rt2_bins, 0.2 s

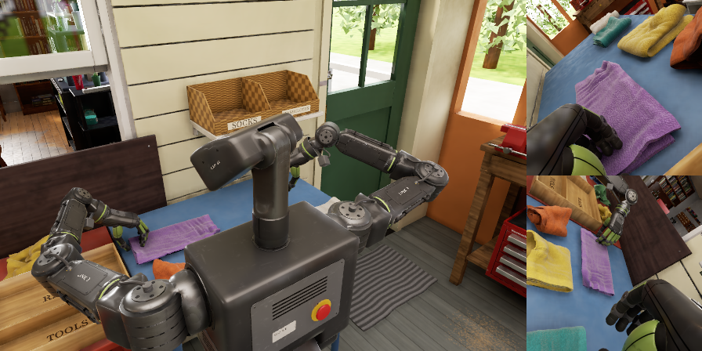R 385 -286 980, 21 3 -98, 52 84 14, 28, tips 15 25 124, 21 68 125, 4 68 125, -13 68 121, -27 71 109. L 575 147 822, -6 -10 -99, 13 99 -10, 28, tips 15 -25 124, 21 -68 125, 4 -68 125, -13 -69 122, -28 -71 109. Base. Camera -412 290 1536, 75 -48 -46, -55 -84 -2

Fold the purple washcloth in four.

0 128 128 128 128 128 128 181 128 128 128 128 128 128 128 128 128 128 128 128 128 128 128 128 128 127 128 128 128 180 128 128 128 128 128 128 128 128 128 128 128 128 128 128 128 128 128 128
